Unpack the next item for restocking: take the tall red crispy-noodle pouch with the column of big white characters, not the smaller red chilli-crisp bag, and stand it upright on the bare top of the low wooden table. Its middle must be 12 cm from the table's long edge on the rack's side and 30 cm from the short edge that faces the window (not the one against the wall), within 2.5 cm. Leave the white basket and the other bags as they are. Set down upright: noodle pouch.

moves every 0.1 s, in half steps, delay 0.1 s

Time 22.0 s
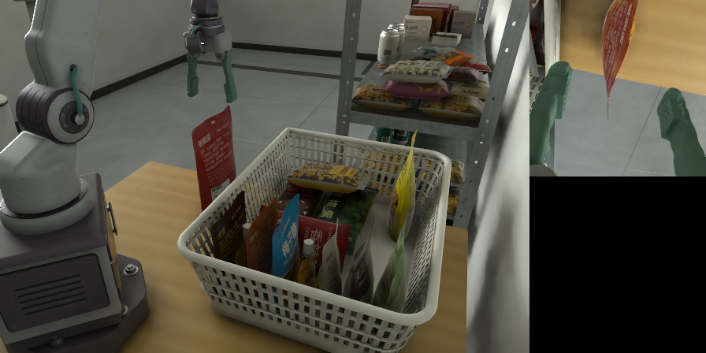C530 R473574462500600500410500543080

hold
hold
hold
hold
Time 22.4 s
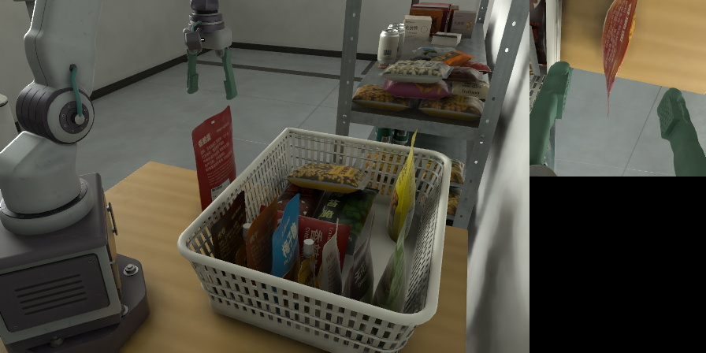C530 R473573462500600500410500543080

hold
hold
hold
hold
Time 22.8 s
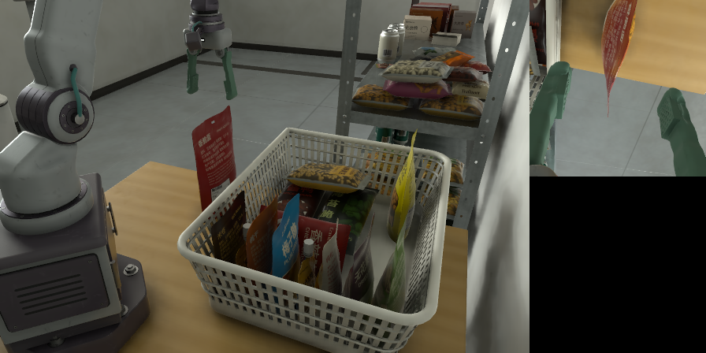C530 R473573462500600500410500543080

done
